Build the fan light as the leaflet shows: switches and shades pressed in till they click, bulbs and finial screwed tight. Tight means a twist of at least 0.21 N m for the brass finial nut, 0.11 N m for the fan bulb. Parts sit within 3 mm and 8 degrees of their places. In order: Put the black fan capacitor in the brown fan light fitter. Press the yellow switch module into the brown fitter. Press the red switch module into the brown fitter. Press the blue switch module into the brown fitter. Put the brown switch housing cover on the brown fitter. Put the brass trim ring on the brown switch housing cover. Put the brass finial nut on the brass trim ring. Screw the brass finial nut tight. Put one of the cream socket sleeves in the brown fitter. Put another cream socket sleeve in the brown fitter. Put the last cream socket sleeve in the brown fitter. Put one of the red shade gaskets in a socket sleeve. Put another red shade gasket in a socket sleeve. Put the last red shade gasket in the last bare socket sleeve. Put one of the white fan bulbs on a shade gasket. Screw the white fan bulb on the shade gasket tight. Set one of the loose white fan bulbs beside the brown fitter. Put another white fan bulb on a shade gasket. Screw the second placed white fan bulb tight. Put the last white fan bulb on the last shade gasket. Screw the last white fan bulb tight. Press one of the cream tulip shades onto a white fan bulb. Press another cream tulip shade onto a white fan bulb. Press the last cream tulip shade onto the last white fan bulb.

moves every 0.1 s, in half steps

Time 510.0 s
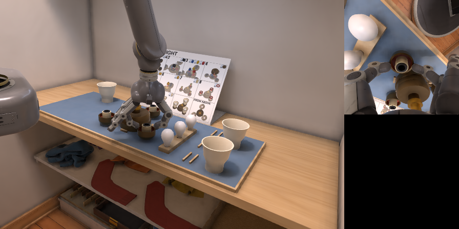C522 R480589452499600504400499491051t500462660i530620661m500536663r470618662e451435409

R500500500i500504496r500506495
R500498500t500499500
R500498500i500502498
R500498500i500505496r500502499
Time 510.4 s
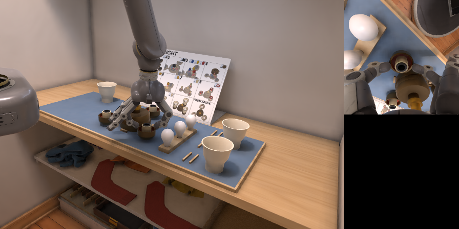C522 R480589452499600504400499491051t500461661i530620661m500536663r470623658e451435409

hold
Ri500503497
hold
hold
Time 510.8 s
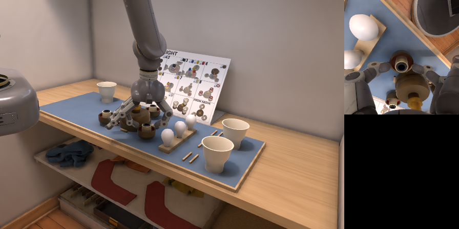C522 R480589452499600504400499491052t500461661i530625657m500536663r470625657e451435408

R500488500
R500474500
R500456500
R501444498
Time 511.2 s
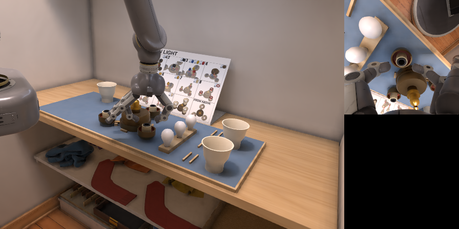C522 R480581452499600504400499491052t500461661i530625657m500536663r470625657e448432406

R501454498
R498472499500500500500
R500488500
hold
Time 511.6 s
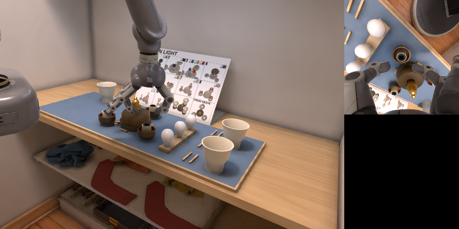C522 R480576452499600504400499491052t500461661i530625657m500536663r470625657e443428402

hold
hold
Rt500493507i500495504m500507506r500495504
Rt500478515i500485512m500524515r500485512
Rt500458517i500474518m500536516r500475517
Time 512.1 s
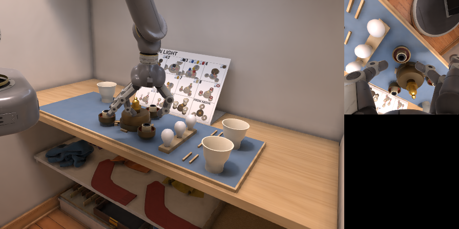C522 R480576452499600504400499491081t500448672i530616664m500552674r470616664e444428402

Rt500456509i500471517m500540509r500473516
Rr500479511
Rt500484497m500513499r500489505
Rm500508498
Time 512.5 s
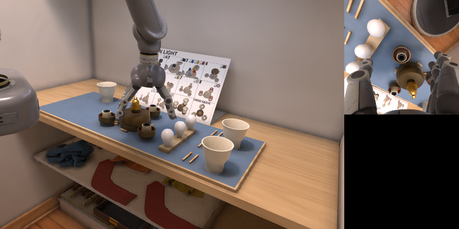C522 R480576452499600504400499491152t500409677i530591678m500586679r470592678e444428402

hold
Rt500503499i500495500m500498499r500495500
R500498500t500511500i500487500m500488500r500487500
R503494499t500511500i500488500
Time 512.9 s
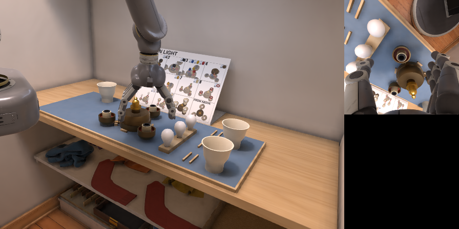C522 R480576452499600504400499491142t500415676i530581678m500581679r470582679e444428402

R504490495500502500500t500510500i500489500m500489500r500489500
R509488491500504500500t500508500i500489500m500489500r500489500
R514492484498506499500t500507500i500489500m500489500r500489500
R521496479498508499500t500506500i500489500m500489500r500489500
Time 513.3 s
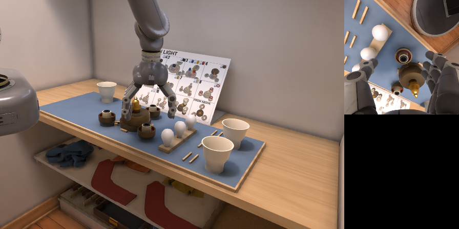C522 R482574450499600504400500494121t500424677i530570678m500569678r470570678e443427401

R528498473498510499500t500507499i500489500m500489500r500489500
R532500469498512499500t500507499i500489500m500489500r500489500
R534500465497512501500t500508499i500489500m500489500r500489500
R535500463497512501500t500509500i500488500m500489500r500489500
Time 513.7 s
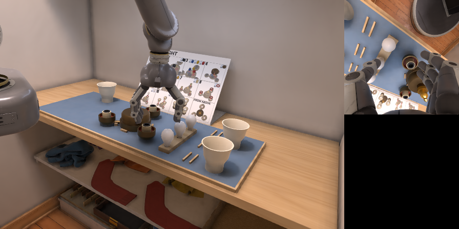C522 R490573442499600502400499504098t500433676i530555678m500554678r470555678e445427398

R535500463498512499500t500510500i500488500m500488500r500488500
R534500465498512499500t500511500i500488500m500488500r500488500
R529498471498510499500t500511500i500488500m500488500r500488500
R523500478498508499500t500510500i500495500m500495500r500495500
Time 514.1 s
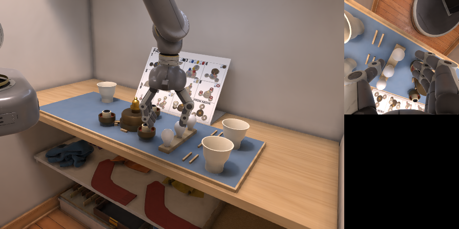C522 R497573435500600501401500512072t500445676i530541678m500540678r470541678e447428396

R516500483498506499500t500510500i500495500m500495500r500495500
R510498487498504499500t500512500i500497500r500496500
R505498494t500512500
R503498499500502500500t500502499i500498499m500497499
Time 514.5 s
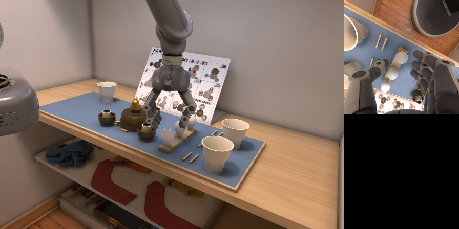C522 R499573433500600500401500515057t500457676i530537678m500537678r470537678e447428395

R500500500t500502499i500497499r500497499
Rt500501500i500499500m500499500r500499500
Rt500505500i500499500m500499500r500498500
Rr500499500
R500502500i500501500m500501500r500501500
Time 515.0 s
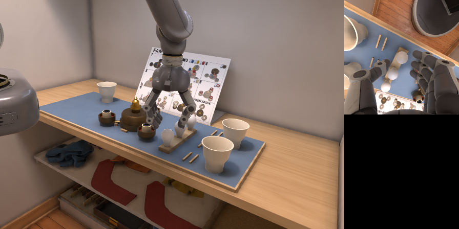C522 R499573433500600500401500515053t500459676i530536678m500535678r470535678e447428395

R500512500e503506512
R502524501e510512516
R501532503e520516514
R500536500e523518513
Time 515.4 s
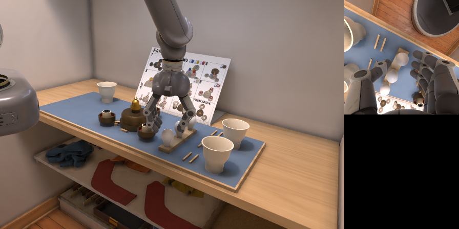C522 R499578433500600500401500515052t500461676i530536678m500536678r470536678e450431398

R500532500e519516511
R500524500e515514507
R500516500
R501508498
